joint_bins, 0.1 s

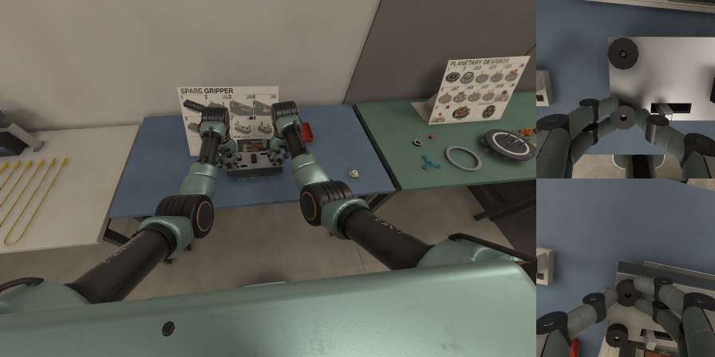R joints 43 -14 53 -10 -97 -97, 621 -106 896, 0 0 -100, -26 97 0, 15, tips 0 -16 144, 12 16 146, -12 15 146. L joints 43 -14 53 -11 -97 96, 619 104 895, 0 0 -100, -5 -100 0, 15, tips 0 16 144, 12 -15 146, -12 -16 146. Torso joints 781. Base. Camera 126 -7 1530, 54 -5 -84, -10 -100 0

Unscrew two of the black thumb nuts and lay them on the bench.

129 128 127 129 128 84 1 128 128 128 128 128 128 128 128 128 129 128 127 128 128 172 0 128 128 128 128 128 128 128 129 128 128 128 128 128
